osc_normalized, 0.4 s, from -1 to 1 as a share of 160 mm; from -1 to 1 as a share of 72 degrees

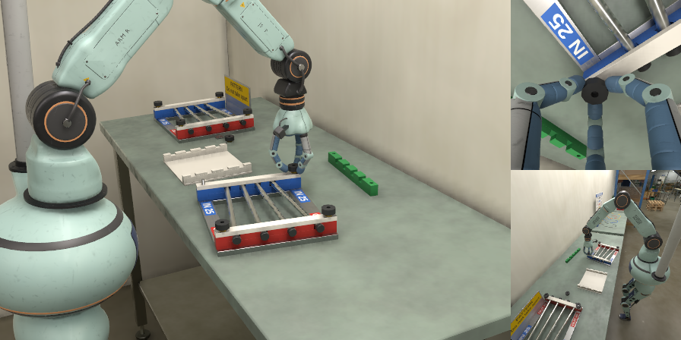R 517 14 67, 1 0 -100, -23 97 -1, 24, tips 0 -22 146, 17 10 146, -16 8 145. Base. Camera -149 -1251 623, 38 85 -37, 91 -42 -4

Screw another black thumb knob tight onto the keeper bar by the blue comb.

[0.000, 0.003, -0.001, 0.007, -0.005, -0.713, 0.87, 0.000, 0.000, 0.000, 0.000, 0.000, 0.000, 0.007, -0.004, -0.005, 0.000, 0.000, 0.000]
